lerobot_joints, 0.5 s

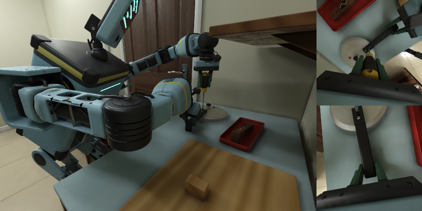R joints 120 17 -88 96 -101 64 17, 538 63 41, 20 42 -88, 90 -44 0, 32. L joints 145 27 -96 73 107 -100 -32, 600 186 199, 0 2 -100, -98 -21 0, 33. Torso joints 307. Base. Camera 529 -571 349, -22 92 -33, 98 22 -3
{"right_j1.pos": 120.1, "right_j2.pos": 17.1, "right_j3.pos": -88.4, "right_j4.pos": 96.2, "right_j5.pos": -100.9, "right_j6.pos": 63.8, "right_j7.pos": 16.5, "right_grip.pos": 29, "left_j1.pos": 145.1, "left_j2.pos": 27.3, "left_j3.pos": -96.5, "left_j4.pos": 72.9, "left_j5.pos": 106.6, "left_j6.pos": -99.8, "left_j7.pos": -32.3, "left_grip.pos": 30, "t1.pos": 306.5, "forward.pos": 0.0, "left.pos": 0.0, "turn_left.pos": 0.0}

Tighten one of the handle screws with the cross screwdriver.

{"right_j1.pos": 120.0, "right_j2.pos": 17.1, "right_j3.pos": -88.4, "right_j4.pos": 96.1, "right_j5.pos": -100.9, "right_j6.pos": 63.8, "right_j7.pos": 16.5, "right_grip.pos": 0, "left_j1.pos": 148.2, "left_j2.pos": 26.9, "left_j3.pos": -102.0, "left_j4.pos": 72.7, "left_j5.pos": 110.7, "left_j6.pos": -97.0, "left_j7.pos": 33.5, "left_grip.pos": 0, "t1.pos": 307.0, "forward.pos": 0.1, "left.pos": 0.2, "turn_left.pos": 0.0}
